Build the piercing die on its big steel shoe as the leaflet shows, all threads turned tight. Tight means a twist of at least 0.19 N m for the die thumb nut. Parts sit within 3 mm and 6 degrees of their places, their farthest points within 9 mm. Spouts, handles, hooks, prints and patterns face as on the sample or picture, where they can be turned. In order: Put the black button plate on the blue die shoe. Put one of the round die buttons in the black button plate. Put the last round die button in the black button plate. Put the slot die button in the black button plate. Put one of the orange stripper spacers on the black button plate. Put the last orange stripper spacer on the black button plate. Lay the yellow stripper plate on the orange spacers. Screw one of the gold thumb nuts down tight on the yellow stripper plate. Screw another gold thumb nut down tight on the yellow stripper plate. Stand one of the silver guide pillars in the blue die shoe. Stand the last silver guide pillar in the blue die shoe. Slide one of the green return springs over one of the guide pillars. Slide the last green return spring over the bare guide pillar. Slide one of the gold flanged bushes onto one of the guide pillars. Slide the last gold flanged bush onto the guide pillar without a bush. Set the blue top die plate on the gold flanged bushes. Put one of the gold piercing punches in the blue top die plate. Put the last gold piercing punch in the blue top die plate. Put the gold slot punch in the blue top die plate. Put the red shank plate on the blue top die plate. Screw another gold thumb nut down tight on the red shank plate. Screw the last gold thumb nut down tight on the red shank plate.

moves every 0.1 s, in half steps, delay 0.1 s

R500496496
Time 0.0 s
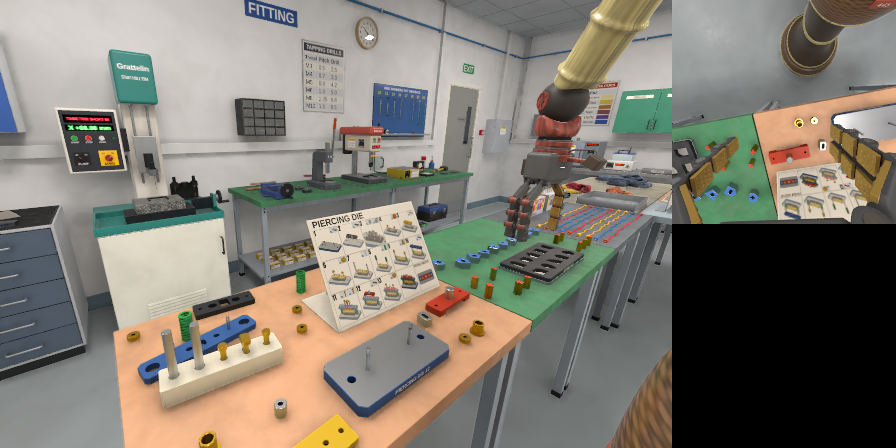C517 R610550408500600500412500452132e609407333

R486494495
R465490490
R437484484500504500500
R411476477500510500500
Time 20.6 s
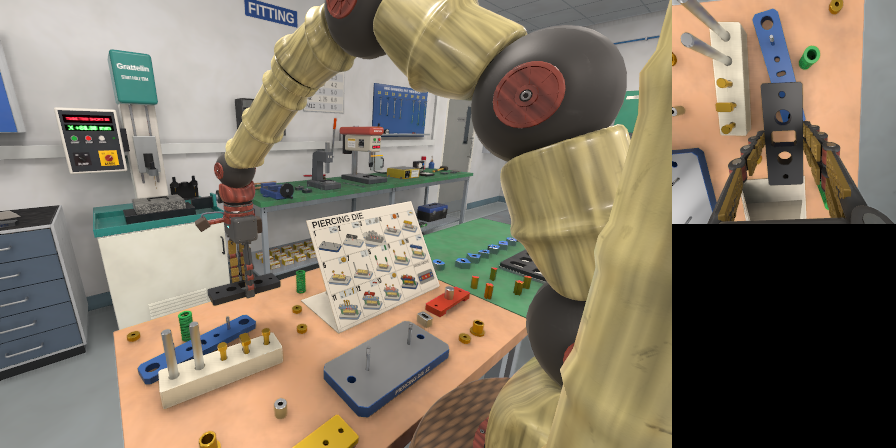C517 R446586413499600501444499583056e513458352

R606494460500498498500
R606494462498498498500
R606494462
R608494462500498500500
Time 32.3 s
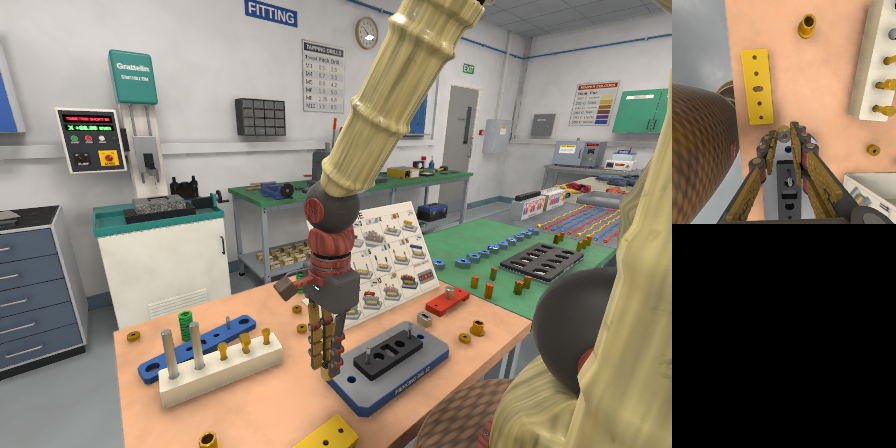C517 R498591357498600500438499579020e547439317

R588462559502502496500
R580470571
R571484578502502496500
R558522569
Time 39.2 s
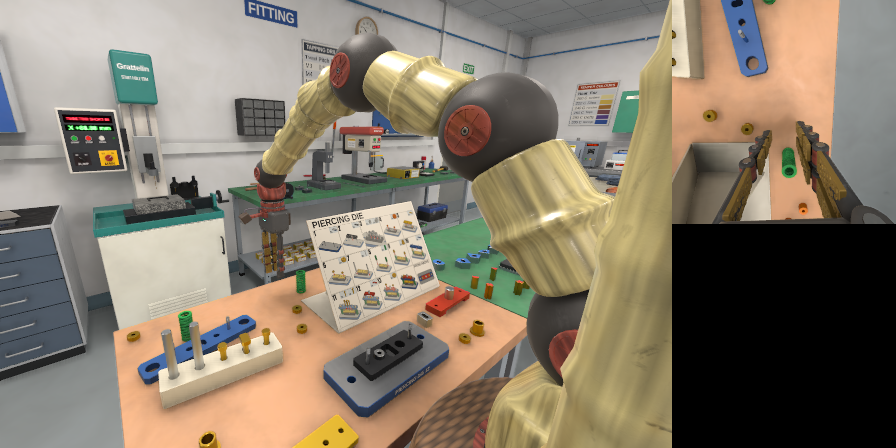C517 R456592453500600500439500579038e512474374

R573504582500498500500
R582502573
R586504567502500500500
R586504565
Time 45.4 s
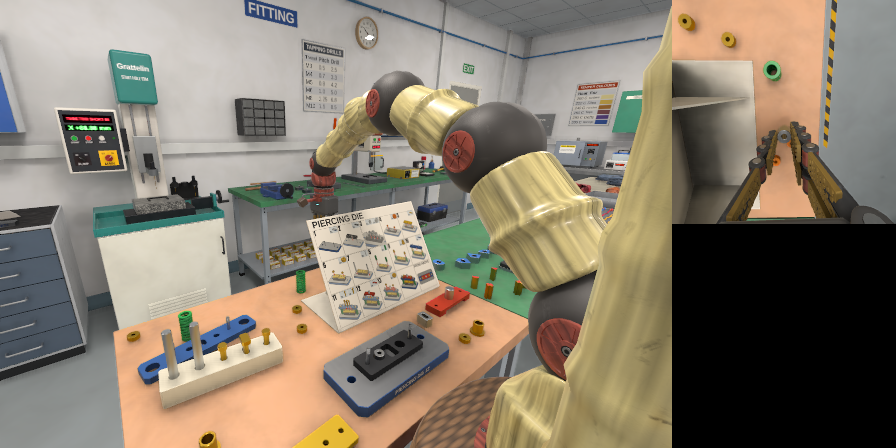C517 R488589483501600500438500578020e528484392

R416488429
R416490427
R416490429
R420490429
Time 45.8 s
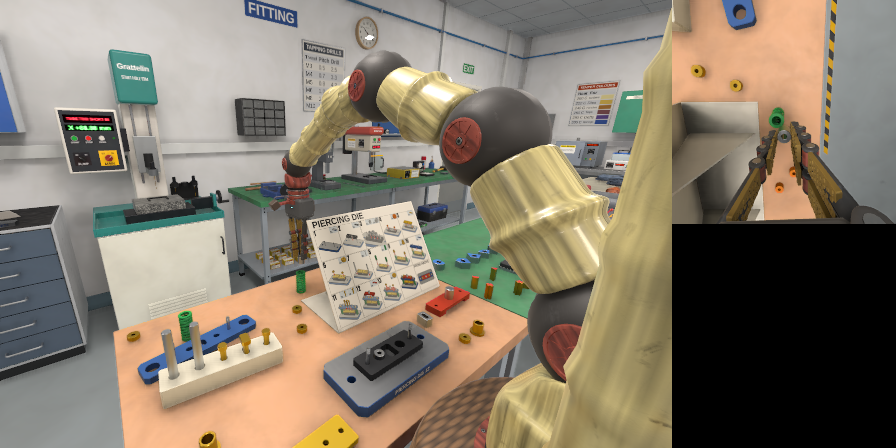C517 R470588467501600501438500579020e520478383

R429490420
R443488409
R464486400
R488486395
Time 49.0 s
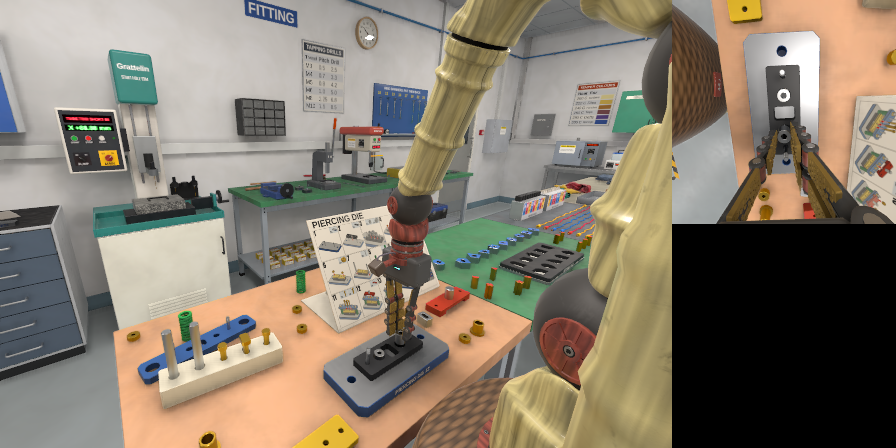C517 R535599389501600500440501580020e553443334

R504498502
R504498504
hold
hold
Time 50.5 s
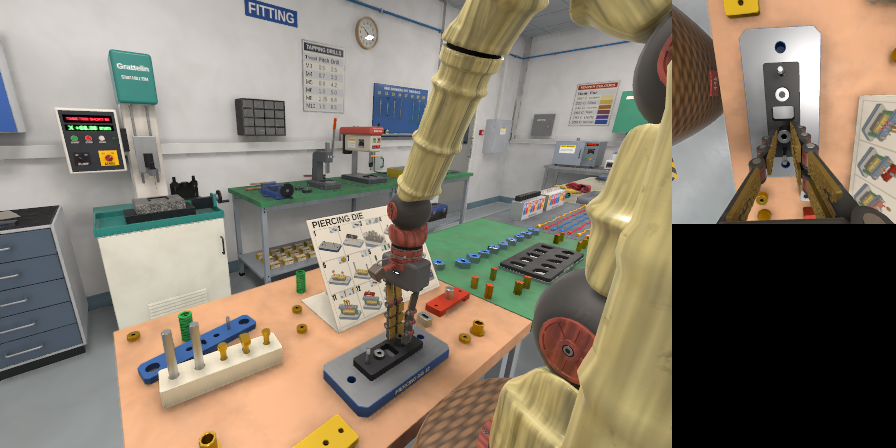C517 R535602390501600500440501580020e552444337

R502520496
R502518498
R502514498
hold
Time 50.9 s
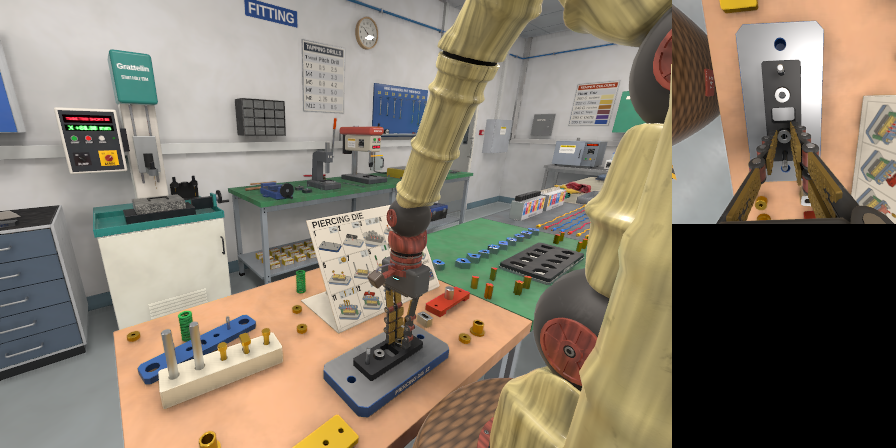C517 R535604390501600501440500580020e552445339

hold
R502506498
R502498498
R502496498
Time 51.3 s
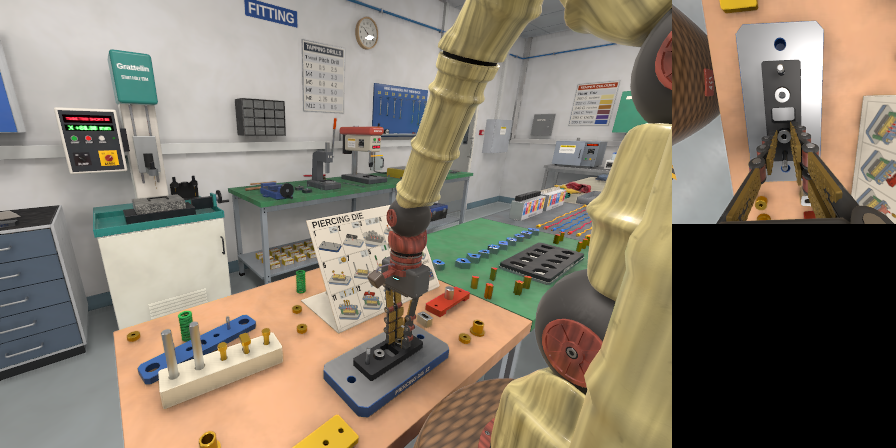C517 R535604390501600501440500580020e552445339

hold
hold
hold
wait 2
R502494498
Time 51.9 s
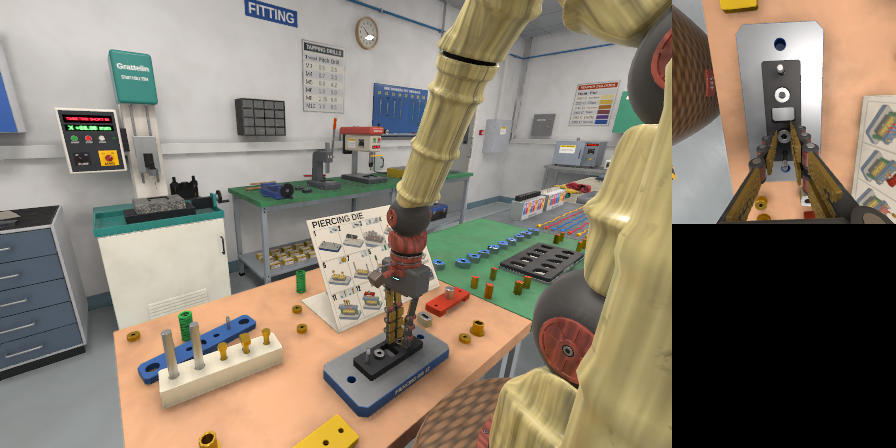C517 R535604390501600500440500580020e552445338

hold
hold
R502496498500500500512
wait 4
R500496500
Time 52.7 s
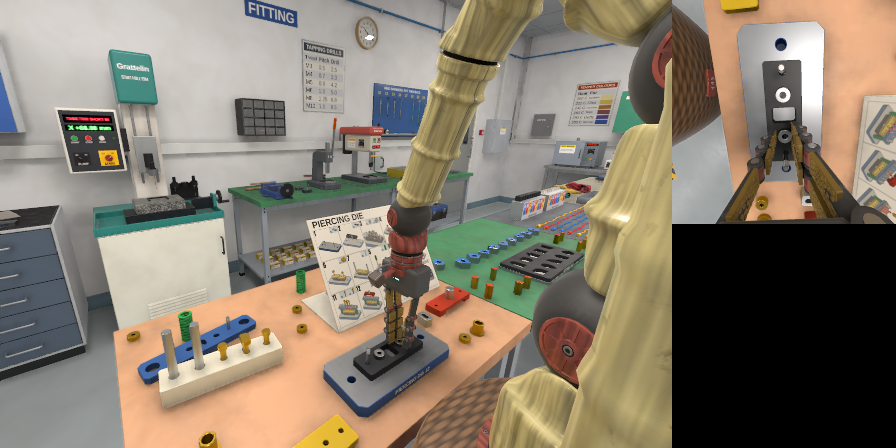C517 R535604389501600500440500580026e552445338

R500494500
R502478500
R506456504
R517436517500504500500
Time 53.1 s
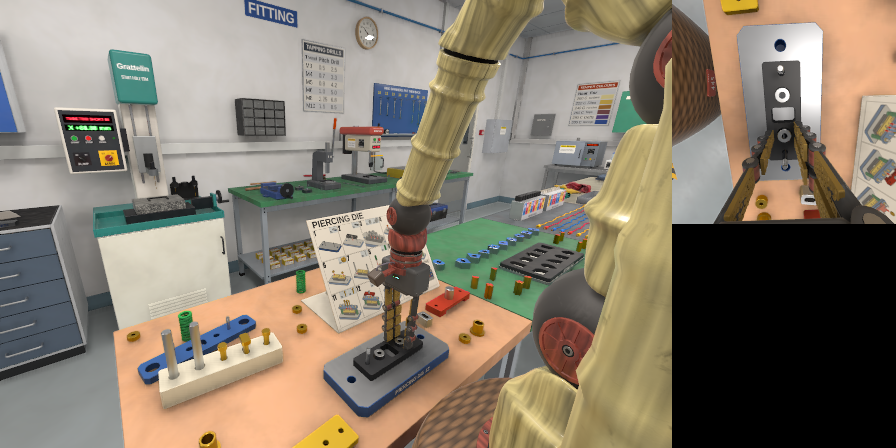C517 R535603390501600500440500580032e552444337

R532430536500508500521
R548450561500510500500
R561482579498510500500
R565510584498510500500
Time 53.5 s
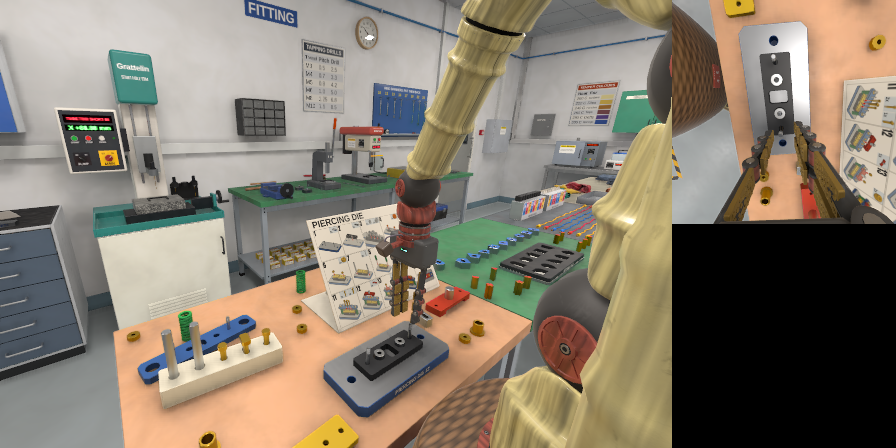C517 R541590397500600501443499582032e557440332

R565526582500510500500
R563532576502510500500
R558534569502508500500
R543534552
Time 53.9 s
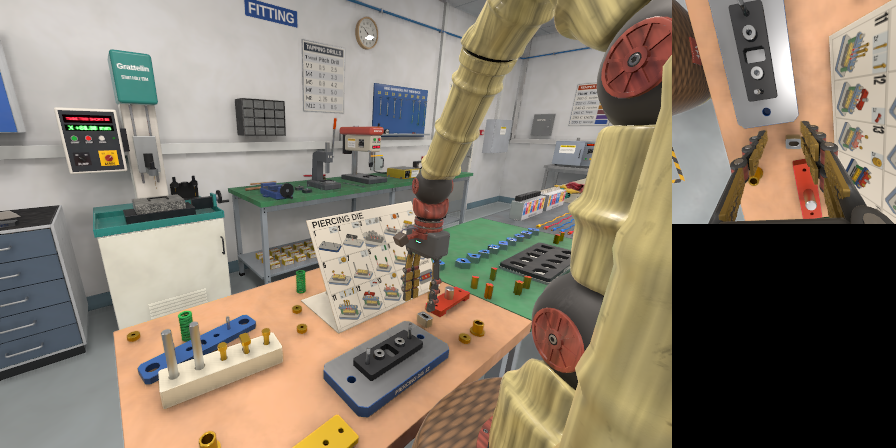C517 R554595415499600499449500586053e560446347

R526532533502502498500
R511524513
R502516502
R500508498
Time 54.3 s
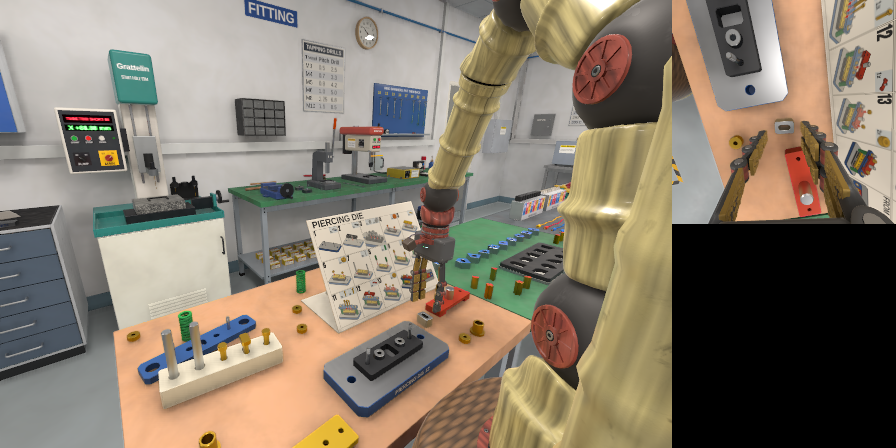C517 R560601423500600499451500587053e562451357

R500504498
hold
hold
hold
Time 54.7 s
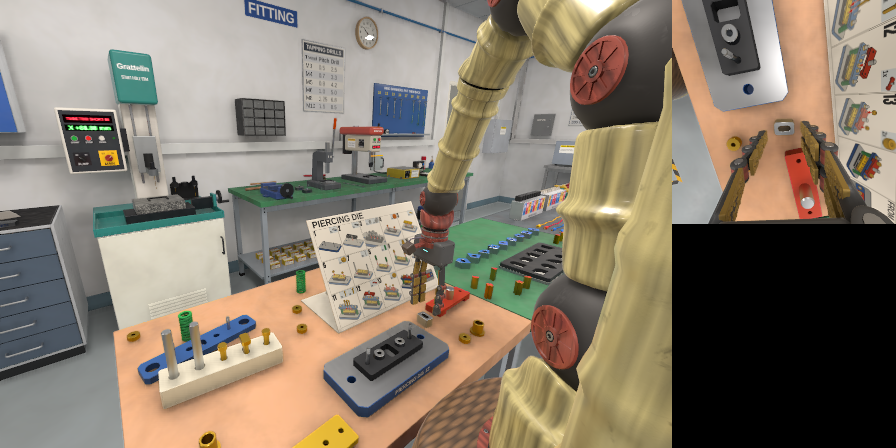C517 R560603423500600500451500587053e562452358

hold
hold
R498498496
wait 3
R498510498
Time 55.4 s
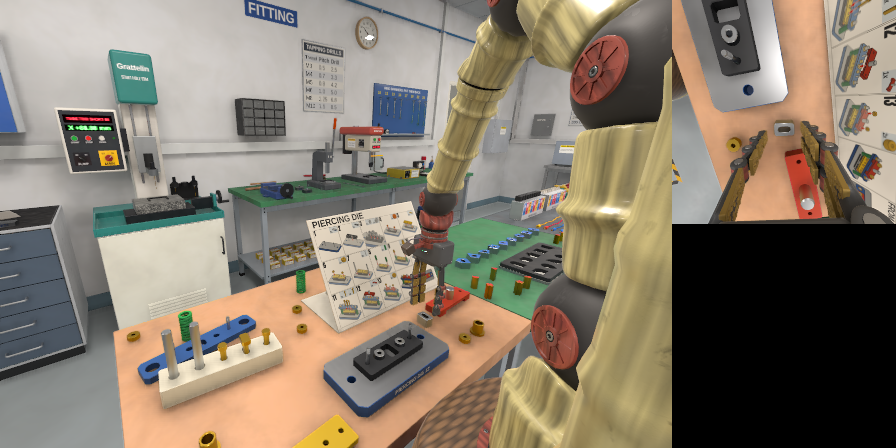C517 R560603423500600500451500587053e562452358

R498524498
R498528498
R500524498
R500516496
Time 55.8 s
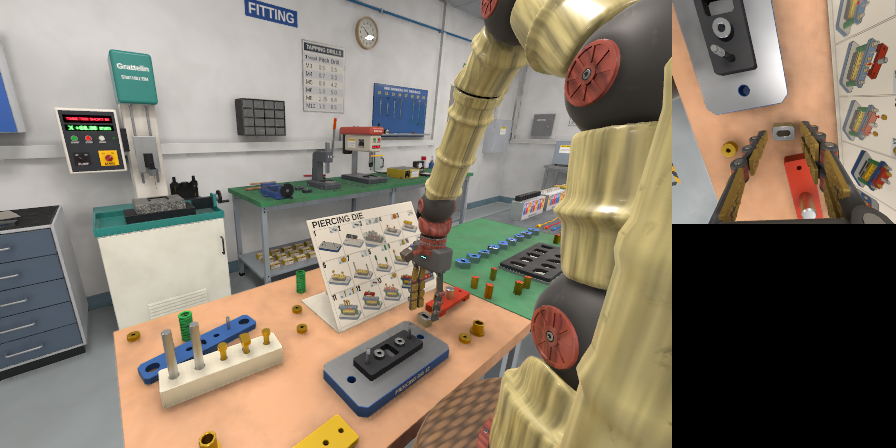C517 R560608423500600500451500587053e562454361

R500508496
hold
hold
R500498498500500500460
R500498498500500500460
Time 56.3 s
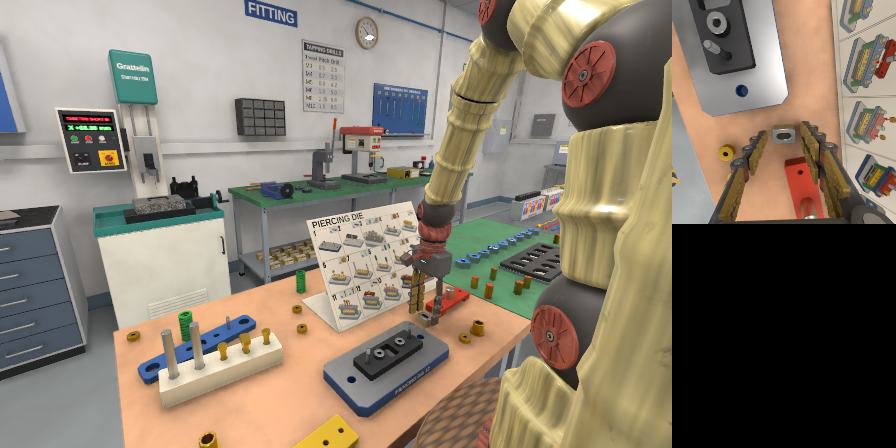C517 R560610423500600500451500587053e562455362

R500498498500500500460
hold
R500496496500500500460
R500496496500500500460
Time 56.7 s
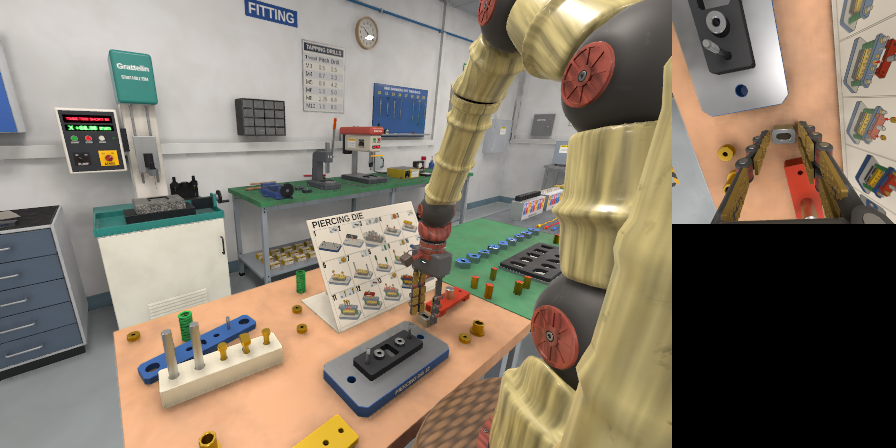C517 R560611423500600500451500587041e562456362

R500496498502500500463
hold
R500496498500500500500
hold
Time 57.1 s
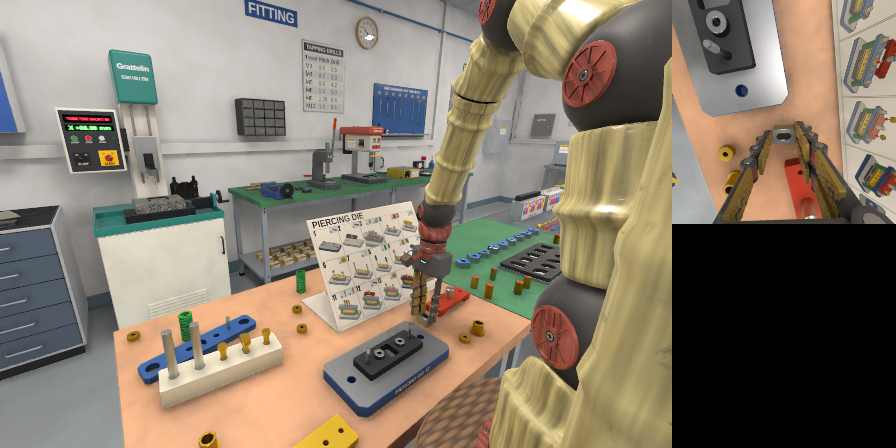C517 R560610423500600501451500587036e562455362

hold
hold
R498476496
R492454494
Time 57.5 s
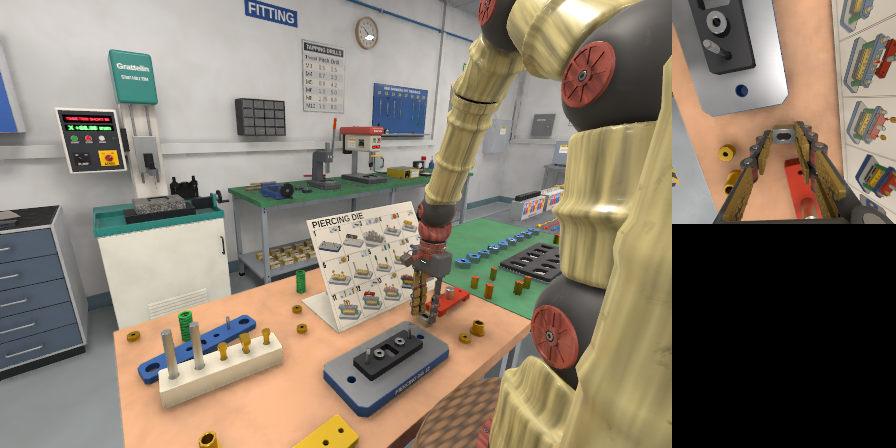C517 R560610423500600500451500587036e562455362

R469432486500498500500
R444428473500494500500
R422440465500492500500
R411458453500492500500
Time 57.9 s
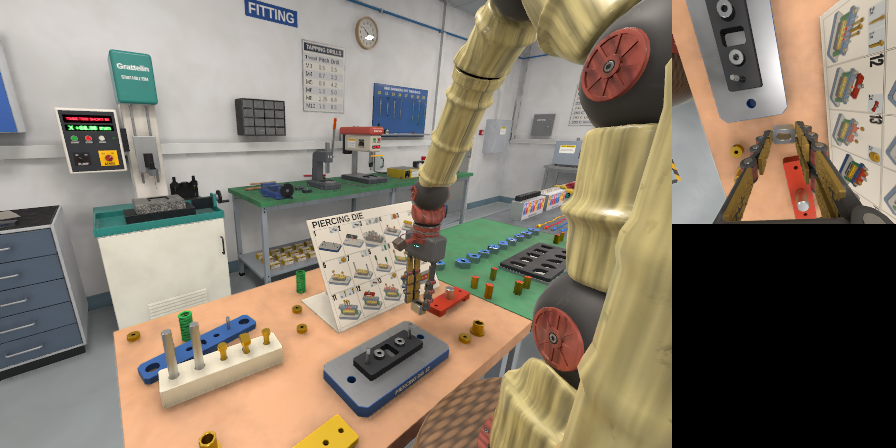C517 R552597419500600501449499586036e559449353

R414470441498492500500
R426470426498490502500
R443472411498490502500
R458476402500492502500
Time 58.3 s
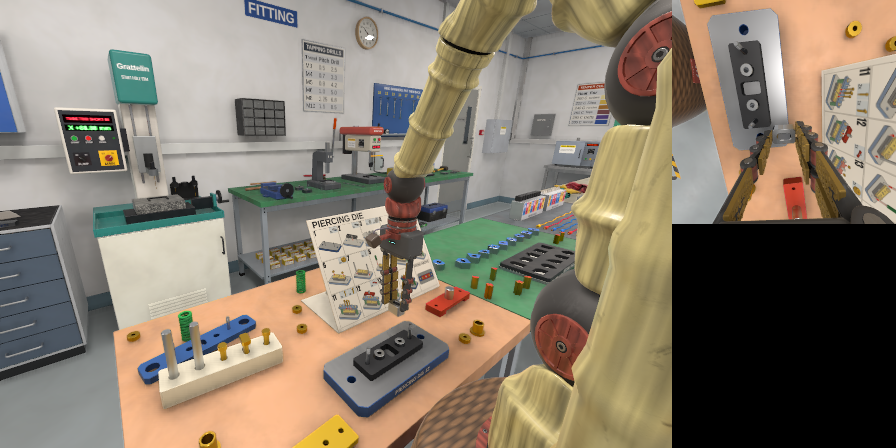C517 R535591406501600501444500583036e554444341

R470494400498492502500
R479514407498494502500
R488534439
R496540472498498500500
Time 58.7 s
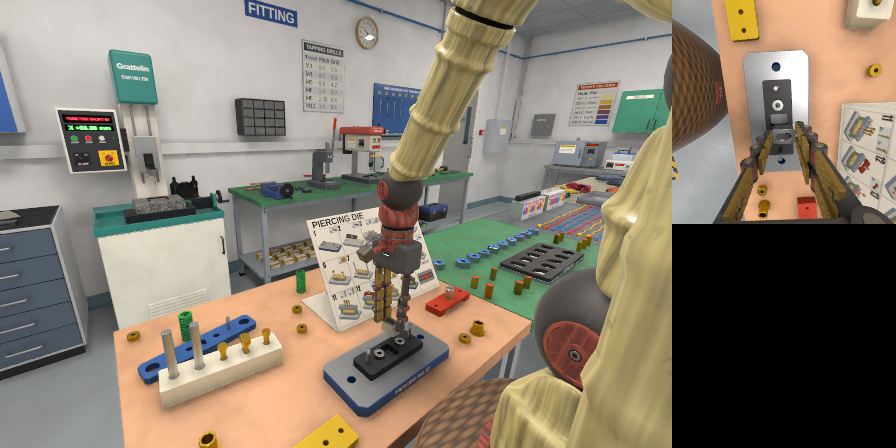C517 R529592386501600501440499580036e554440327

R502534492
R502520498
R504504498500500502500
hold
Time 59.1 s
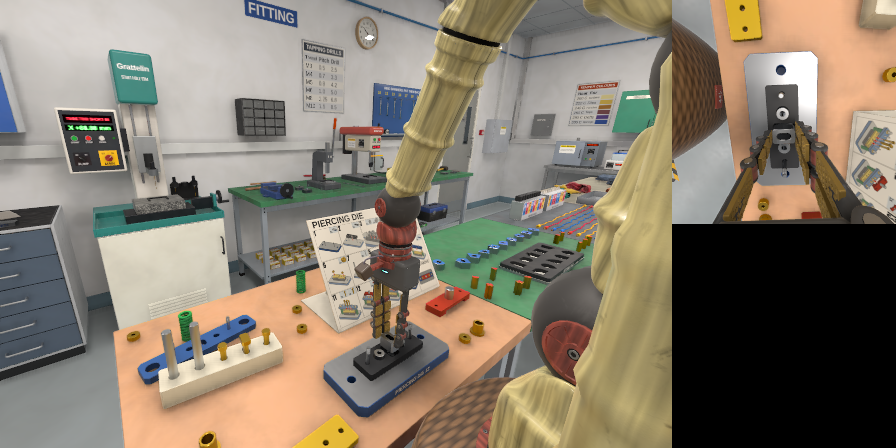C517 R528598385501600500439500580036e551442331

hold
hold
hold
hold
